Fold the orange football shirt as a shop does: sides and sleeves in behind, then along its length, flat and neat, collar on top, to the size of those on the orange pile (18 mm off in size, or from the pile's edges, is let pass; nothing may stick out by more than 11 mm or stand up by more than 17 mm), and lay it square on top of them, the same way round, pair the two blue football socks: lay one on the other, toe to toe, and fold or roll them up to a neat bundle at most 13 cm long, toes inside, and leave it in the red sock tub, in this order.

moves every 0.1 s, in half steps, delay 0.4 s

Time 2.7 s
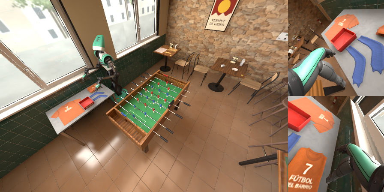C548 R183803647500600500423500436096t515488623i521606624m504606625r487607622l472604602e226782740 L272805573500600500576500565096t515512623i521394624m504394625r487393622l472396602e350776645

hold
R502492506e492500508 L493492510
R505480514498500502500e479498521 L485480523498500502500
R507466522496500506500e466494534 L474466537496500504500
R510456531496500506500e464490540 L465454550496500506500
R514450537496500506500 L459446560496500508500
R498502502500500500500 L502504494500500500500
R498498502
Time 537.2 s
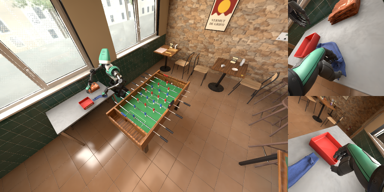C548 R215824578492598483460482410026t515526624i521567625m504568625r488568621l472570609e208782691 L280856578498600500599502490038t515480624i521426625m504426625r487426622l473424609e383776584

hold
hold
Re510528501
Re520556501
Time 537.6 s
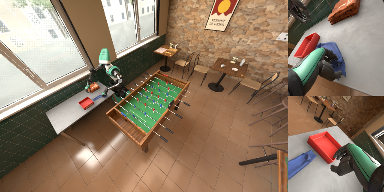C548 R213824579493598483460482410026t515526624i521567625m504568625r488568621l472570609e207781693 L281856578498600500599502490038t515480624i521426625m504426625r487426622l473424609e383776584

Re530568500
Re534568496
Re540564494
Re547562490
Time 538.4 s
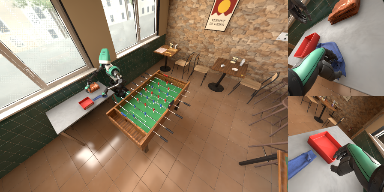C548 R213823579493598483460482410026t515526624i521567625m504568625r488568621l472570609e217801691 L280856578498600500599502490038t515480624i521426625m504426625r487426622l473424609e383776584

Re524516493
hold
hold
hold
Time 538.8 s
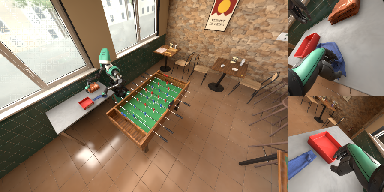C548 R213824579493598483460482410026t515526624i521567625m504568625r488568621l472570609e226809689 L280856578498600500599502490038t515480624i521426625m504426625r487426622l473424609e383776584

R487498511500496500500e481494513
R473496525500494500500e461488528
R460494538502494500500e452484540
R454494544502492500500e460490542
R452492546500490498500
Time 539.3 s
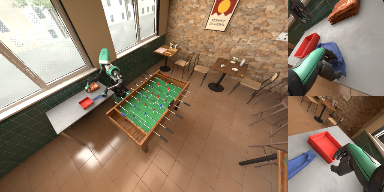C548 R213824579493598483460482410026t515526624i521567625m504568625r488568621l472570609e228811689 L280856578498600500599502490038t515480624i521426625m504426625r487426622l473424609e383776584

R452494544500490498500
R460494538500492500500
R468496530502494500500
R483496517
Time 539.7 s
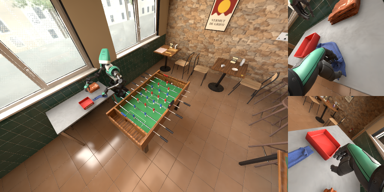C548 R206823586493598484465482408026t515526624i521567625m504568625r488568621l472570609e221809696 L280856578498600500599502490038t515480624i521426625m504426625r487426622l473424609e383776584

R492498506500500500500
hold
hold
L500500500
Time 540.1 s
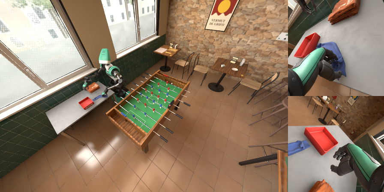C548 R196822594495599484471483406026t515526624i521567625m504568625r488568621l472570609e216808703 L280856578498600500599502490038t515480624i521426625m504426625r487426622l473424609e383776584

L500502500
L500504500
L500504500
L500504500
L500506502
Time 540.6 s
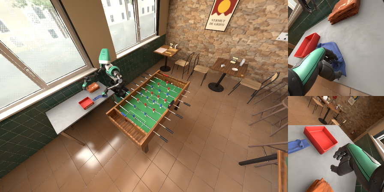C548 R196822594495599484470483406026t515526624i521567625m504568625r488568621l472570609e216808704 L280856578498600500599502490038t515480624i521426625m504426625r487426622l473424609e383777584

L500506502
L500504500
L500504500
hold
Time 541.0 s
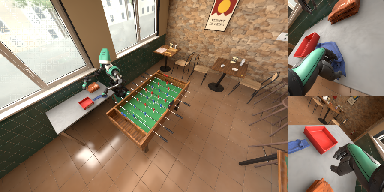C548 R196822594495599484470483406026t515526624i521567625m504568625r488568621l472570609e216808703 L280857578498600500599502490038t515480624i521426625m504426625r487426622l473424609e383777584

L502504500
hold
L502506500
Li500499500m499499501
hold
L502504500m499498501
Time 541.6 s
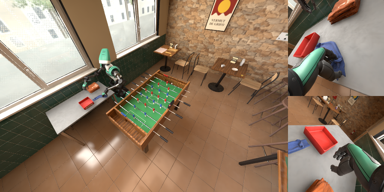C548 R196822595495599484470483406026t515526624i521567625m504568625r488568621l472570609e216808703 L280858578497600500599503490038t515480624i521427625m504427625r487426622l473424609e382778584

Li500498501
Lt500497500i500501501m500502501r500503500l500503500
L500504500t500495500i500504500m500504500r500505500l500505500
L498506500i500506500m500505500r500505500l500505500
L496506500t500496500i500506500m500505500r500506500l500505500
L498504500t500496500i500505500m500504500r500506500l500505500
L498504500t500496500i500506500m500504500r500506500l500505500
L498506500t500496500i500506500m500504500r500506500l500505500
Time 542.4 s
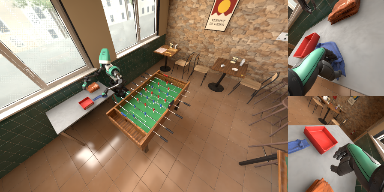C548 R196822595495599484470483406026t515526624i521567625m504568625r488568621l472570609e216808703 L280858578497600500599503490031t515476624i521430625m504430625r488430622l472428609e382778584

L496506500t500496500i500506500m500504501r500506500l500505500
L498504500t500496500i500506500m500504501r500506500l500505500
L498504500t500496500i500506500m500504501r500506500l500505500
L498506500t500495500i500507500m500505500r500506500l500505500
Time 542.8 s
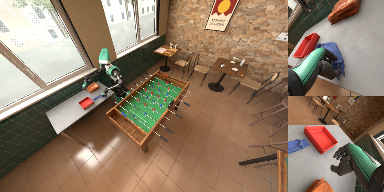C548 R196822595495599484470483406026t515526624i521567625m504568625r488568621l472570609e216808703 L279858578497600500599503490021t515472624i521436626m504435625r487437622l472434609e382779584

L498506500t500495500i500507499m500505500r500506500l500505500
L498506500t500495500i500507499m500505500r500506500l500505500
L498506500t500494500i500507499m500505500r500506499l500505500
L498504502t500493499m500505500r500505499l500505500
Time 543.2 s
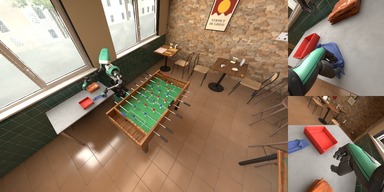C548 R196822594495599484470483406026t515526624i521567625m504568625r488568621l472570609e216808703 L277857578497600500599503490011t515468624i521443626m504441625r487445622l472441609e381780584

Lt500496499i500506498m500505500l501505500
L500506500t500497499i500503499m500505500l501504500
Lm500505500
Lt502480493i499510496m501503498
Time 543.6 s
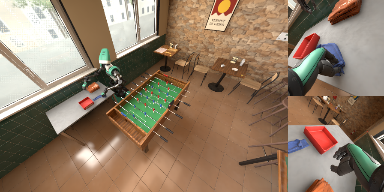C548 R196822595495599484470483406026t515526624i521567625m504568625r488568621l472570609e216808703 L277857578498600500599502490003t515466626i521448626m504447625r487452621l472447609e380781584

Lt504465485i498518492m501506496l500501500
L502504500t506454475i497525487m501509493
hold
Lt506457476
Lm502509495
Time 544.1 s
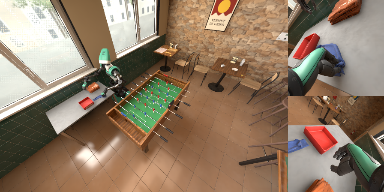C548 R196822595495599484470483406026t515526624i521567625m504568625r488568621l472570609e216808703 L276857578498600500599502490001t515466625i522449626m504450625r487453621l473451609e380781584

Li497526487
hold
hold
hold
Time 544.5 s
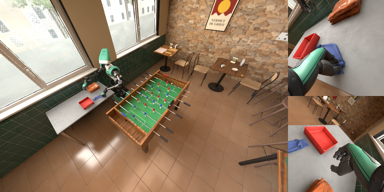C548 R196822594495599484470483406026t515526624i521567625m504568625r488568621l472570609e216808703 L276857578498600500599502490000t515463625i521448626m503451624r487453621l472451609e380781584

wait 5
L500496502500500498500
L500492502500502496500
L498486502500502494500
L494480500500500494500
L492476502500500494500
